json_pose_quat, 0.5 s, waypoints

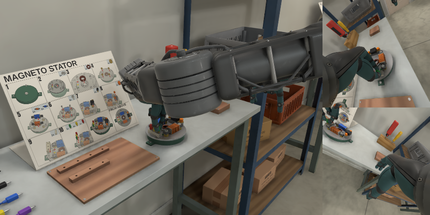R 384 -30 109, 0 0 -100, 100 0 0, 86, tips 15 -4 125, 24 97 125, 6 98 125, -10 40 66. L 555 301 60, -4 3 -100, -39 92 4, 0, tips 15 -35 124, 16 -55 125, 6 -44 71, -10 -41 63. Base. Camera -139 861 529, 70 -58 -41, -63 -77 1
{"right": {"position": [0.384, -0.030, 0.109], "rotation": [0.001, -0.705, -0.709, 0.000], "gripper": 0.086, "thumb": [0.015, -0.004, 0.125], "index": [0.024, 0.097, 0.125], "middle": [0.006, 0.098, 0.125], "ring": [-0.010, 0.040, 0.066]}, "left": {"position": [0.555, 0.301, 0.060], "rotation": [0.018, 0.201, -0.979, -0.017], "gripper": 0.000, "thumb": [0.015, -0.035, 0.124], "index": [0.016, -0.055, 0.125], "middle": [0.006, -0.044, 0.071], "ring": [-0.010, -0.041, 0.063]}, "base": [0.000, 0.000, 0.000]}

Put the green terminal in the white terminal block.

{"right": {"gripper": 0.087, "thumb": [0.015, -0.004, 0.124], "index": [0.023, 0.098, 0.125]}, "left": {"position": [0.555, 0.301, 0.052], "rotation": [0.017, 0.201, -0.979, -0.017], "thumb": [0.018, -0.061, 0.113], "index": [0.021, -0.029, 0.112], "middle": [0.006, -0.044, 0.065], "ring": [-0.010, -0.042, 0.057]}}
